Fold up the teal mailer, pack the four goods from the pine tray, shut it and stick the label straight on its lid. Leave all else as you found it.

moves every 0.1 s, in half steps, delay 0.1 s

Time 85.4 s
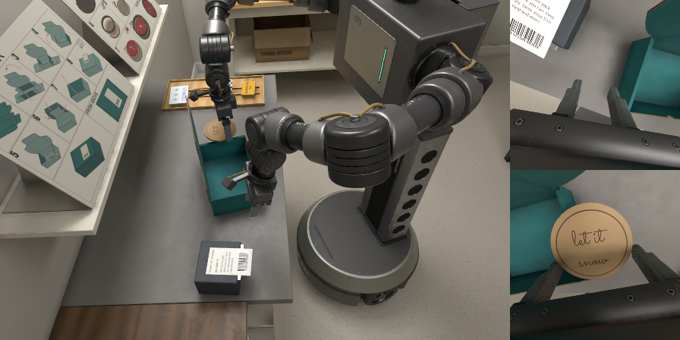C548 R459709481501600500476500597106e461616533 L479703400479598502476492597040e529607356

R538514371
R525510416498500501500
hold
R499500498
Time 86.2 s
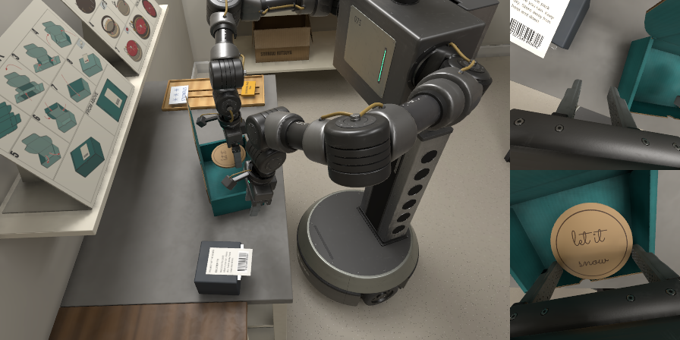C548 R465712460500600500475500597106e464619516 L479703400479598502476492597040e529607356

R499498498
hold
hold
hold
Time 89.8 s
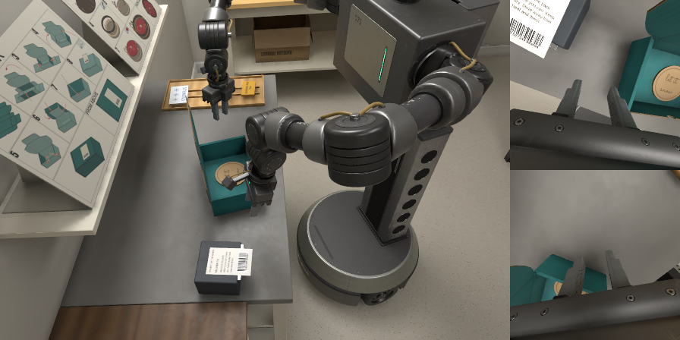C548 R451708505493600497570507571026e462617561 L480703400478598503476492597040e529606356

R479500560495584503481
R472504568496576504500
R461508574496562506500
R443512583498540505500e521508559
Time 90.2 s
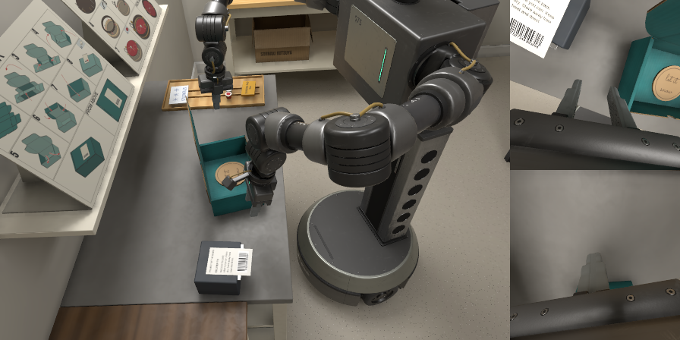C548 R446709518489599498597511524000e465619573 L480703400478598503476492597040e529606356

R425516592498520505500e523504554
R415518597499508507500
R414520600499506507500
R415518597499506507500
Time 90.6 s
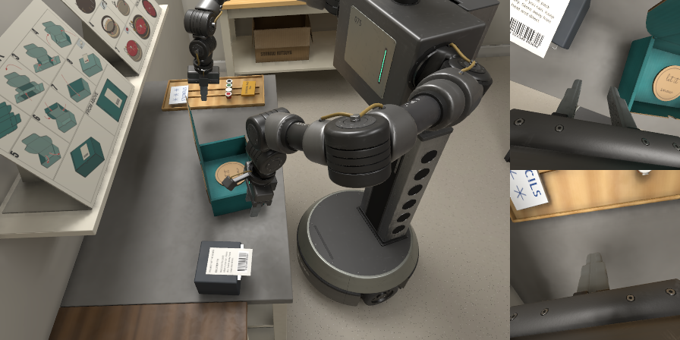C548 R431712536485599499598515509000e469620584 L480703400479598503476492597040e529607356

R414520600501506506500
R413518598499506507500
R415518597499504507500
R415518597500504509500e496512497
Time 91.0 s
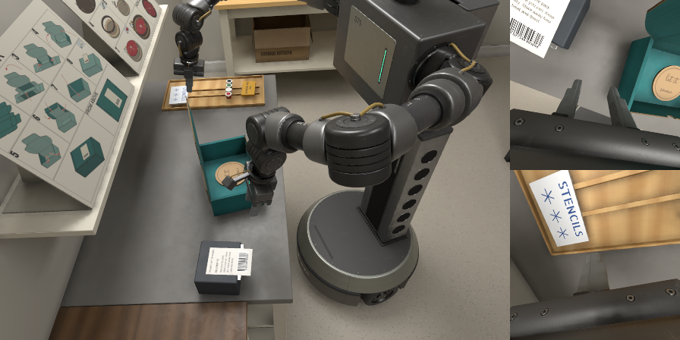C548 R414716556481598499598519504000e472624589 L480703400478598503476492597040e529606356

R419518593501506511500
R445512559500504509500
hold
R496498500
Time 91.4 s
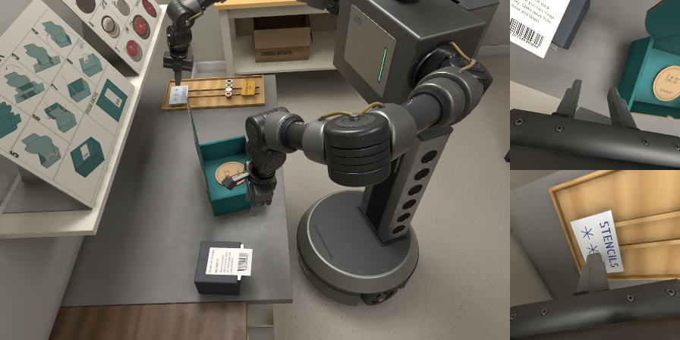C548 R401719571476597500597524501000e471627588 L479703400479598502476492597040e529606356

hold
hold
hold
R502534499501500497500
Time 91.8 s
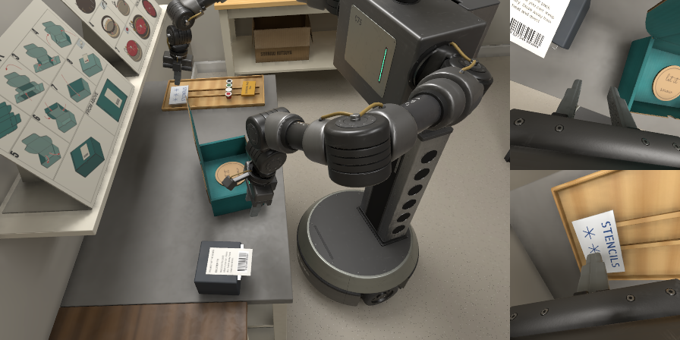C548 R401719571476597500597524502000e472627588 L480703400479598503476492597040e529606356

R502564499500500496500
R502572499
R502554499
R512528501
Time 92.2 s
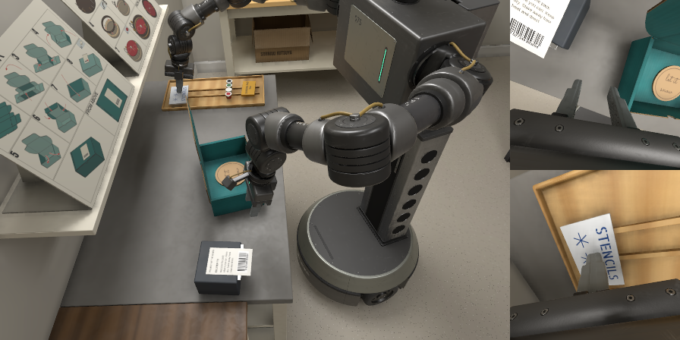C548 R401729570478598500598522502000e470633585 L479703400479598503476492597040e529606356

R525512501
R550512502
R569512503
R583512505
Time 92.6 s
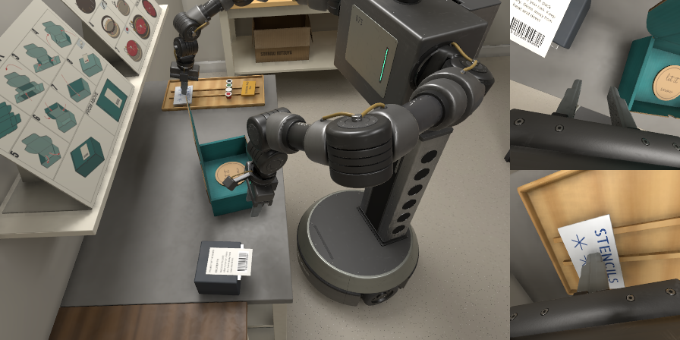C548 R407730570477597500597523501000e472634589 L480703400478598503476492597040e529606356

R583508505e539488559
R558492504
R526472503501500497518
R502464499499498494500
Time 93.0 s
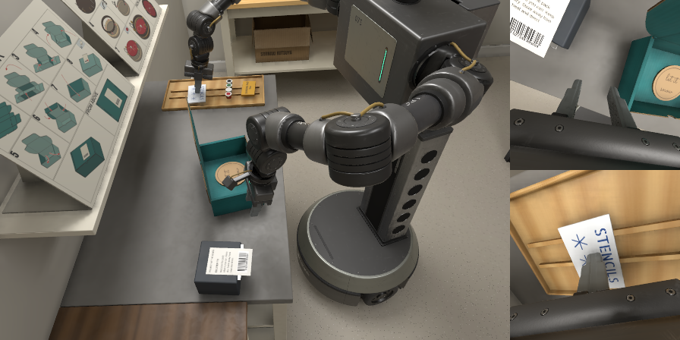C548 R420729571477597500597523502000e479631600 L480703400478598503476492597040e529606356

R498472496501496488536
R498478496500496487500
R498480496502498486529
R496482497500498487500
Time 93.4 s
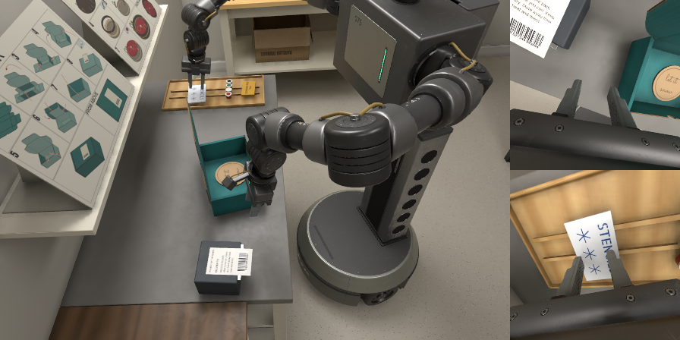C548 R420723570484599499599516504043e478628599 L480703400478598503476492597040e529606356

R496482496500496487523
R496482497500496487500
R496480497502496486522
R496480497502498486500
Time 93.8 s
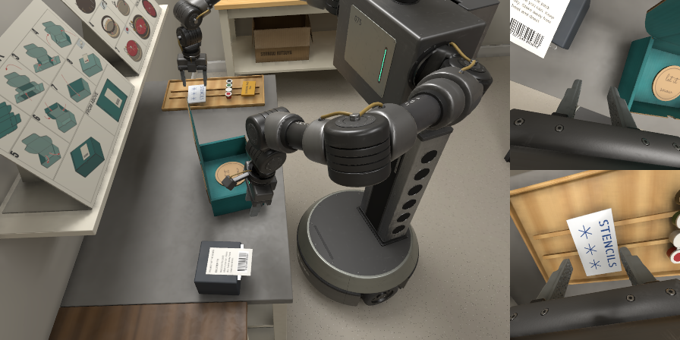C548 R419719570494600500600506506087e474625592 L480703400478598503476492597040e529606356

R496480497501498488500
R498488496501498493500
hold
hold
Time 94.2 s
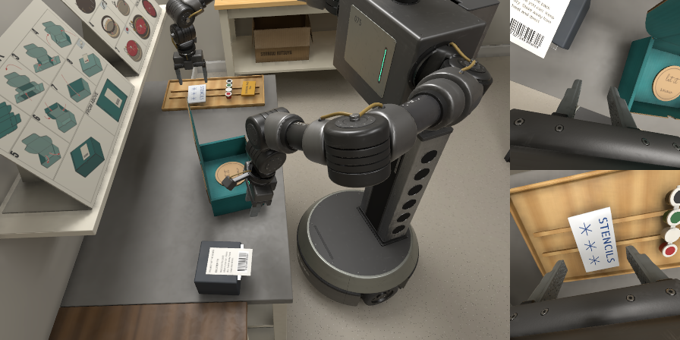C548 R418717569500600500600500507091e472624588 L479703400479598503476492597040e529606356

hold
hold
hold
R501500502
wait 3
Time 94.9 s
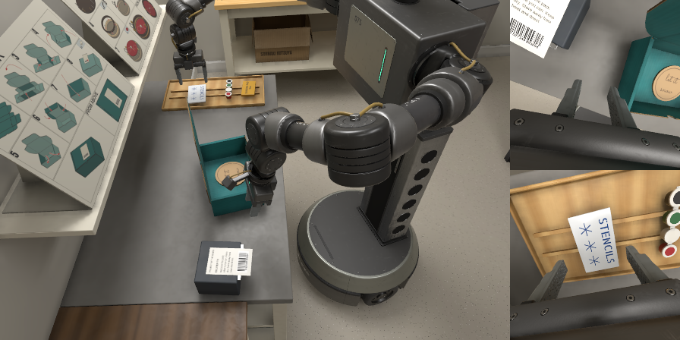C548 R418717570500600500600500507091e472624588 L480703400479598503476492597040e529606356

R503542501
R505580502
R505586502
R500556500500498500497
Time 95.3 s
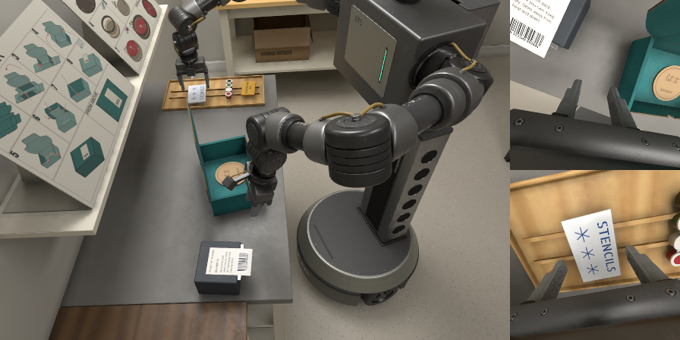C548 R419728570501600500600499507091e471631587 L480703400479598503476492597040e529606356

R500528500
R502510499
R502502499500500500497
hold
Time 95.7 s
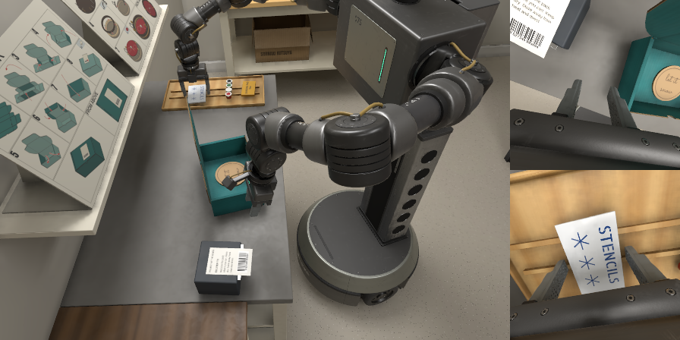C548 R419732570500600500600500508085e471633586 L480703400478598503476492597040e529606356

R500502500500500500497
hold
R502500499500500500497
hold
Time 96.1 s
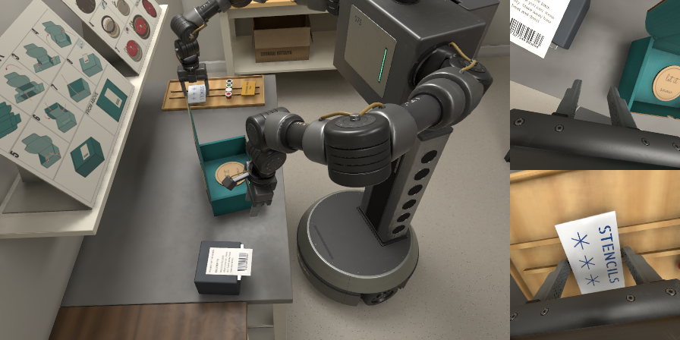C548 R419732570500600500600500508079e471633586 L480703400478598503476492597040e529606356

R500502500500500500497
hold
R500502500500500500497
hold
R500496500500500500497
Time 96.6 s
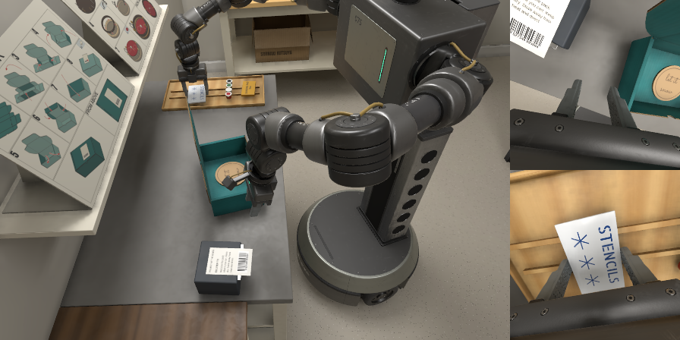C548 R419732570500600500600500508074e471633586 L480703400478598503476492597040e529606356

R503476496500500500497
R508452485500500500497
R527446448500498500497e501460511
R548454413500496500497
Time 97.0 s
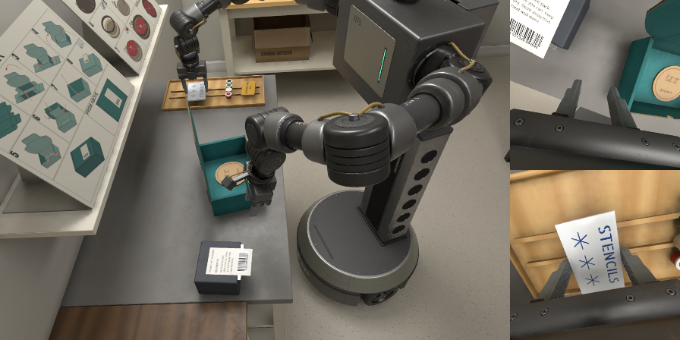C548 R420726568500600500600500508074e471631587 L479703400479598503476492597040e529606356

R559462391500496500497
R561464386500494500500
R559466387499494498497
R559466387499494498500e480482461
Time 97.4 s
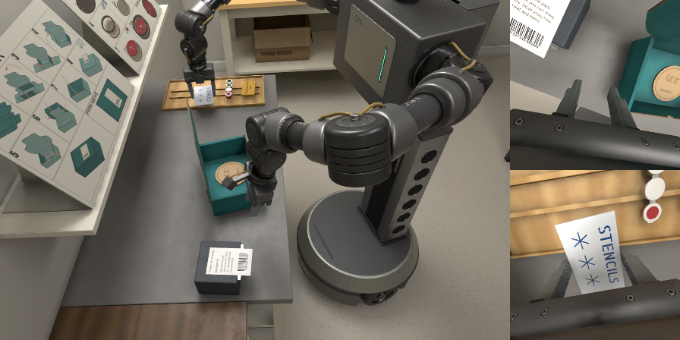C548 R432719547500600500599500512074e471625587 L480703400479598503476492597040e529606356

R561464386e476468445
R561464386499494498500e475460432
R558470383499494498500
R551476380499492498500e473474406
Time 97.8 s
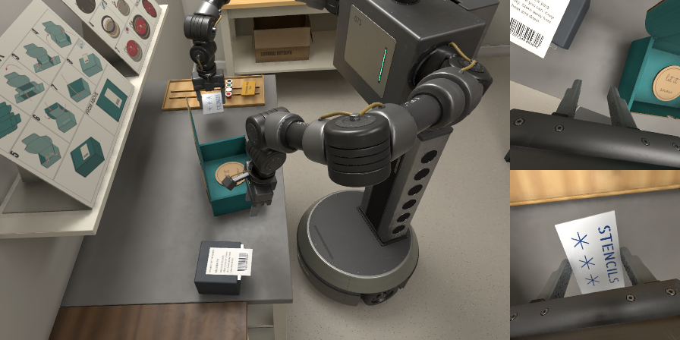C548 R443712525500600500599500515074e467620577 L480703400479598503476492597040e529606356

R543486377500492500500e474472396
R537492374500492500500e478480386
R534498373500492500500e484496380
R532496369499492498500e490502379
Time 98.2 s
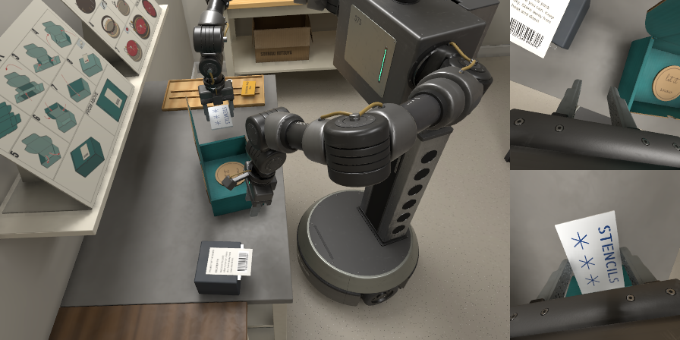C548 R451709501500600500598500520074e462615557 L480703400479598502476492597040e529606357

R531502370499494498500e498504380
R525508373500496500500
R522512370
R518514376
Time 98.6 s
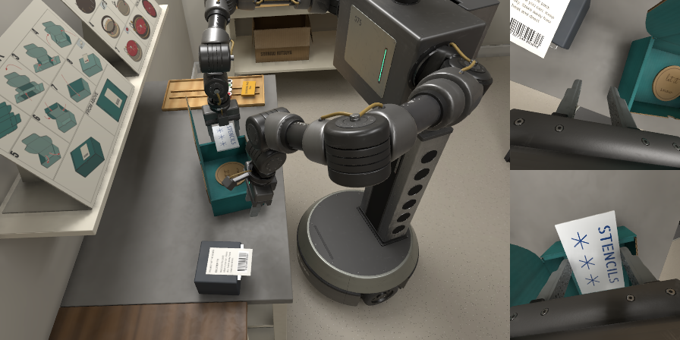C548 R457711472500600501597499524074e462617527 L479703400479598502476492597040e529606356

R513510419
R505504466
R499500498
hold
